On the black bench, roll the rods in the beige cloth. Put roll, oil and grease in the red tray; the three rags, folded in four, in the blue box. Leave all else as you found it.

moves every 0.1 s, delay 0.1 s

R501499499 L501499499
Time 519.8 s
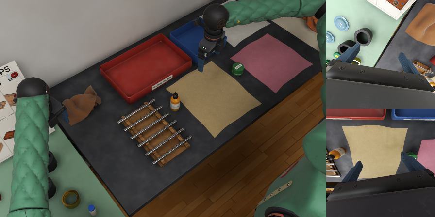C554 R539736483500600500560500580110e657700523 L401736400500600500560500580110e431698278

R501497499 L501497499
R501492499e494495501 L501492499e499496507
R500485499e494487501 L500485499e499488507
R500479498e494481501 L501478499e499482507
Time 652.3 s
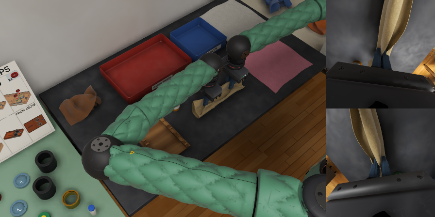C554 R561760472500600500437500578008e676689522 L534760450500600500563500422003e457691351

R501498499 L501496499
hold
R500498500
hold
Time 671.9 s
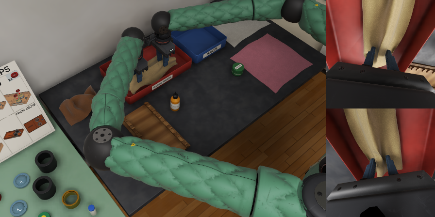C554 R493761506500600500438500578030e619689508 L466761483500600501563501422030e459688357

R501502500
L502499499
R502498499
hold
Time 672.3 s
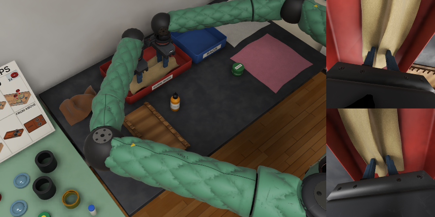C554 R493762506500600500438500578030e619689508 L466762483500600500563501422030e459688357

hold
hold
R502499499500500500532 L502499500500500500532
R502499498 L502499499
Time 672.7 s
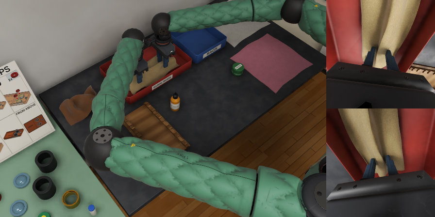C554 R493762506500600500438500578030e620689508 L466762483500600500563501422030e459688357

R502499498 L502498498
L502498498
R502498499
hold
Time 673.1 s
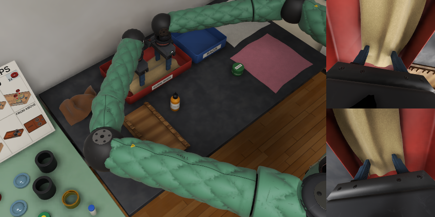C554 R493763505500600500438500578062e620690508 L466762483500600501563501422062e459688356

hold
hold
R502497500 L502496499
R502494500 L501493499
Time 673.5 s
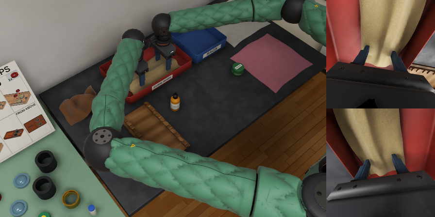C554 R493762505500600500438500578062e620689508 L466762483500600500563500422062e458688356

R503488500 L501489499
R504485499e496496498 L502486498
R508486497 L504486493
R513489494 L505488487
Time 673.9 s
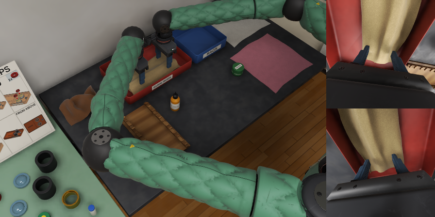C554 R494758505500600500438500578062e621687509 L467758482500600500563501422062e458687355

R517493493 L507492482e498500494
R518497493 L508497481e498501494
R516499492 L508498483e498502493
R514500494 L506499486
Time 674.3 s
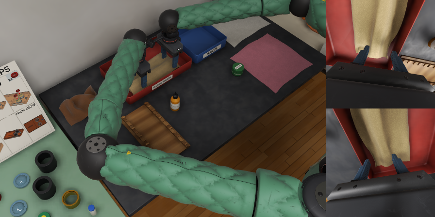C554 R501756502500600501438500578062e626685511 L469756474499600501563501422062e456685349

R510498496 L505499490
R506498497 L504499493
R504498498
L502499497
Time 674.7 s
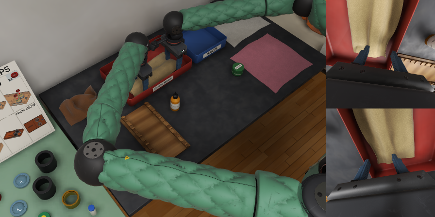C554 R504756500500600500438500578062e630686513 L470756471500600501563501422061e455685345

hold
hold
hold
hold
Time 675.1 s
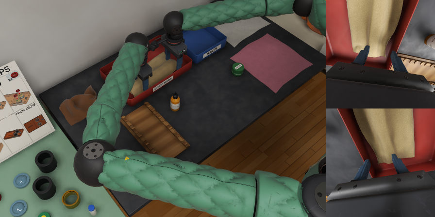C554 R504756500500600500438500578062e630686513 L470756471500600501563501422061e455685345

hold
hold
R502499500500500501460 L501499499499500500460
R502499500500500501460 L501499499499500500460
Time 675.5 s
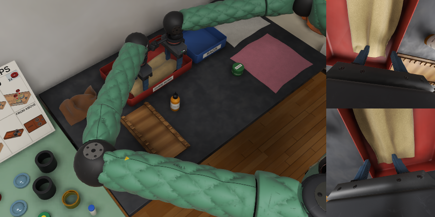C554 R504756500500600500438500578062e630686513 L470756471500600501563501422061e455685345

R502498500500500500460 L502499499499501500460
R501498499500500500479 L501499499500501500475
L501499500500500500500
hold
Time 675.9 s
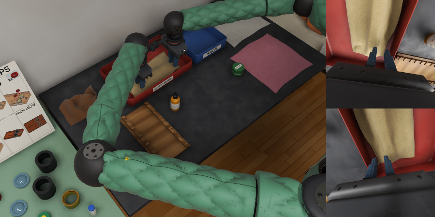C554 R504756500500600500438500578020e630686513 L470756470500600500563500422022e455685345

L502498500
hold
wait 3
R501500500 L502499500
R501501499500499500500 L503501499
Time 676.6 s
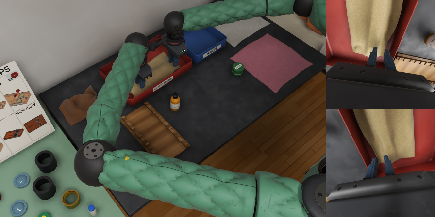C554 R504756500500600500438500578020e631686513 L470756470500600500563500422020e455685345

R502503498 L504504498
R502505497 L505505498501499501500
R502508497501499501500 L506507498
R502509497 L505508498
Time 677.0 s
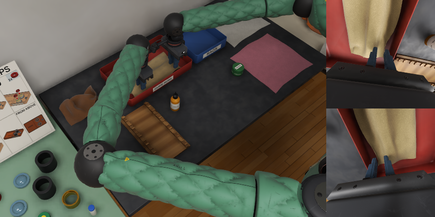C554 R505758499500600500437500578020e630687513 L472758470500600501563501423020e455686344

R502507498 L504508499500499500500
R501505499e491506496 L503505499
R501504499e491505496 L502504499
R501504499e492506496 L501504499
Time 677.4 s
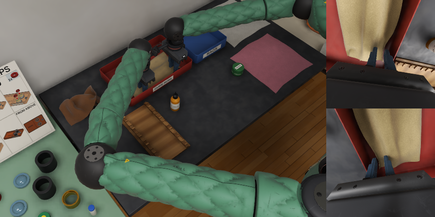C554 R505762499499600501436499577020e630689513 L473762469499600501564501423020e455688344

R502505500 L502505500
R502504500 L502504500
R502504500 L501504500
R501503499 L501502500
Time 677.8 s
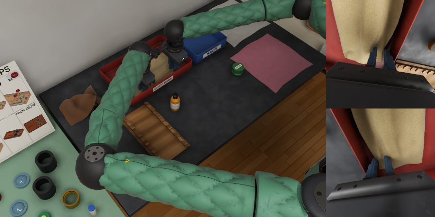C554 R505765499499600501436499577020e630689513 L473765469500600501564501423020e455689344

R501502499 L501501500
R501501499 L501501500
hold
R502501500500499500500
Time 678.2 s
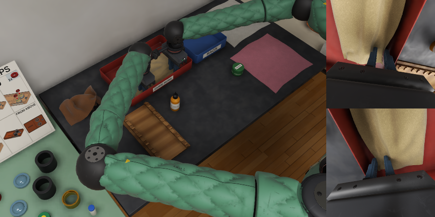C554 R505766498499600501436498577020e630690512 L473766469499600501564501423020e455690345

hold
hold
L501501499500500500500
hold
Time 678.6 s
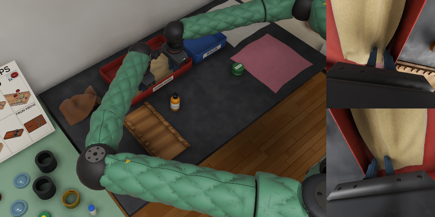C554 R505766498499600501436498577020e630690512 L473766469499600501564501423020e455690344

hold
hold
hold
hold
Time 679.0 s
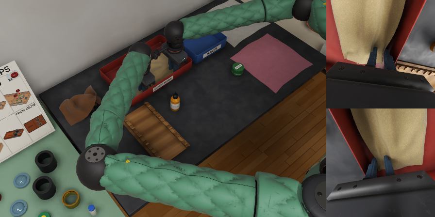C554 R505766499499600501436498577020e630690512 L473766469499600502564502423020e455690344

hold
hold
hold
hold
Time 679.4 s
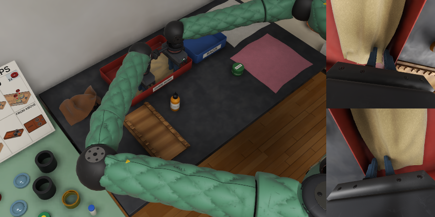C554 R505766499499600501436498577020e630690512 L473766469499600502564502423020e455690344

hold
hold
hold
hold
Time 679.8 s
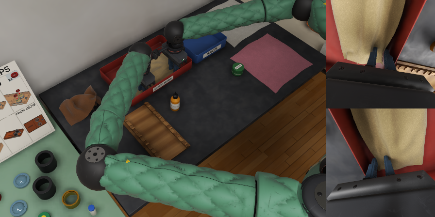C554 R505766499499600501436498577020e630690512 L473766469499600502564502423020e455690344

hold
hold
hold
hold
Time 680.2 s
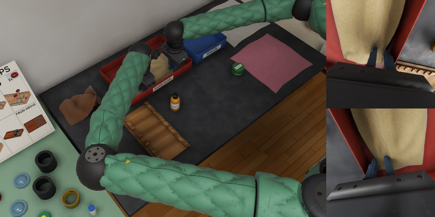C554 R505766499499600501436498577020e630690512 L473766469499600502564502423020e455690344

hold
hold
hold
hold
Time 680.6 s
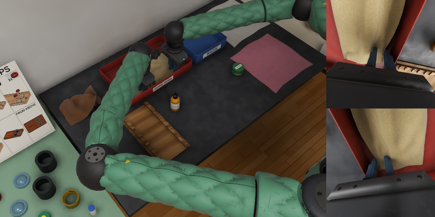C554 R505766499499600501436498577020e630690512 L473766469499600502564502423020e455690344

hold
hold
hold
hold
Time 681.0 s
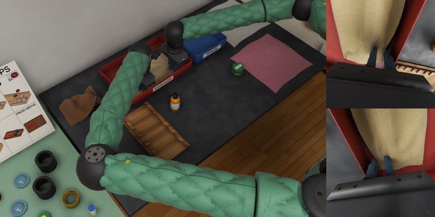C554 R505766499499600501436498577020e630690512 L473766469499600502564502423020e455690344

hold
hold
hold
hold
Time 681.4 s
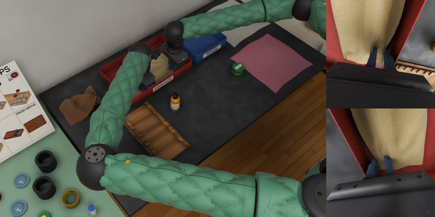C554 R505766499499600501436498577020e630690512 L473766469499600502564502423020e455690344

hold
hold
hold
hold
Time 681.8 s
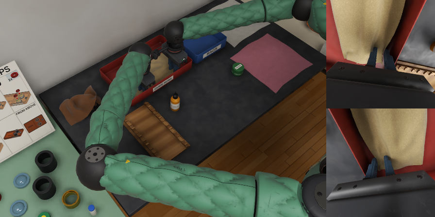C554 R505766499499600501436498577020e630690512 L473766469499600502564502423020e455690344

hold
hold
hold
R501501499500500500497 L502500500500500500497
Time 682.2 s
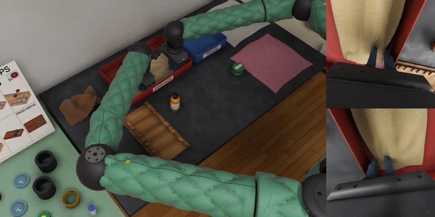C554 R505766499499600501436498577020e630690512 L473766469499600502564502423020e455690344

hold
hold
R502501500500500500497 L501500499500500500497
hold
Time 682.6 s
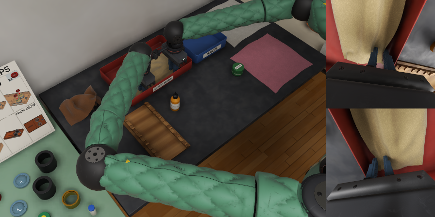C554 R504766498499600501436499577018e630690512 L473766469499600502564502423017e455690344

R502501500500500501497 L502500499499500500497
hold
R502501500500500500497 L502500500500500500497
hold
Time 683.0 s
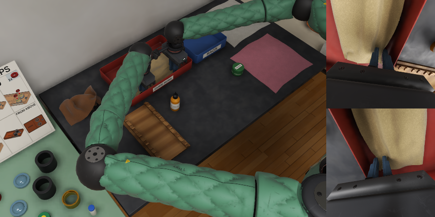C554 R505766499498600501436498577012e630690512 L473766469499600501564502423012e455690344

R501501499500500500497 L501500499499500500497
hold
L502500499500500500497
R502501500500500500497
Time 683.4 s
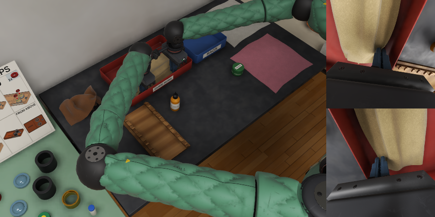C554 R505766499499600501436498577003e630690512 L473766470499600501564502423003e455690345

hold
hold
hold
L501500500500500500506
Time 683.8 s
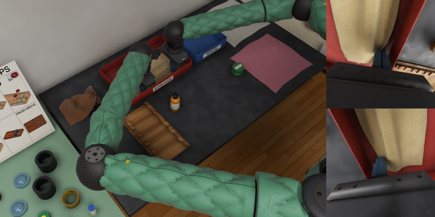C554 R505766499499600501436498577000e630690512 L473766469499600502564502423002e455690344

hold
hold
hold
hold
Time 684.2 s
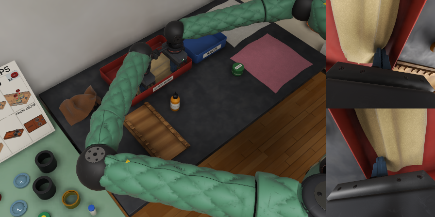C554 R505766499499600501436498577000e630690512 L473766469499600502564502423002e455690344

hold
hold
hold
hold
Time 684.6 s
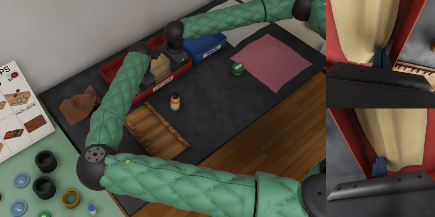C554 R505766499499600501436498577000e630690512 L473766469499600502564502423002e455690344

hold
hold
hold
hold
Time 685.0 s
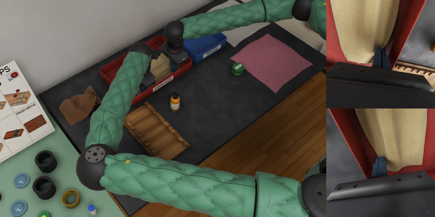C554 R505766499499600501436498577000e630690512 L473766470499600502564502423002e455690344

L501500499499500500490
hold
L501500500500500500500
hold
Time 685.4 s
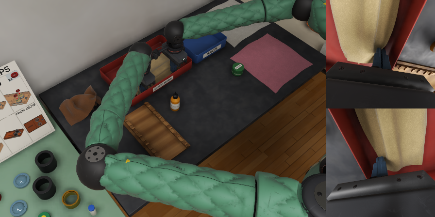C554 R505766499499600501436498577000e630690512 L473766469499600501564502423002e455690345

hold
hold
hold
hold
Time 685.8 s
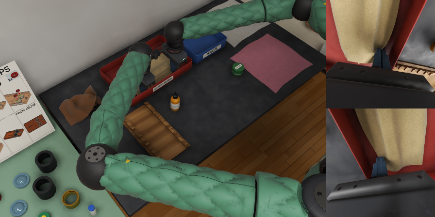C554 R505766499499600501436498577000e630690512 L473766470499600502564502423002e455690345

hold
R501500500 L501499499
R501498500 L501497499
R501496500500501500500 L501494500
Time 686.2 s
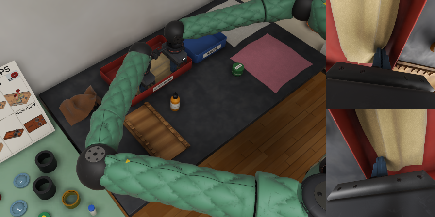C554 R504766499499600501436498577000e630690512 L473766470499600502564502423002e455690344

R501493500 L501492500499501499500
R502489500499501500500 L501490500
R502488500 L501488500
R501489500 L502488500
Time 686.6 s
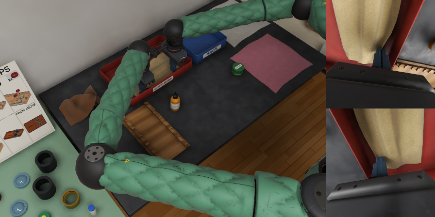C554 R504763499499600501437499577000e630689513 L472764470500600501563501423002e455689345

R500489501500500499500 L501488500499501500500e502496510
R500488501e489499496 L500489501
R500488501e493498497 L500489501
R500488501e493499497 L501488501
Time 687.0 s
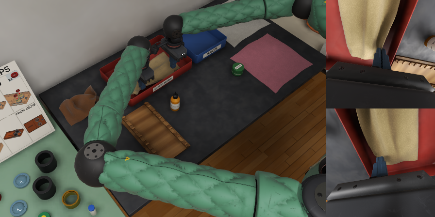C554 R504759499500600500437500578000e630687513 L472759470500600500563500422002e455686345

R501490500e493500497 L501489501
R501490500 L501490501
R500491501 L501491500
R500493501 L501494500
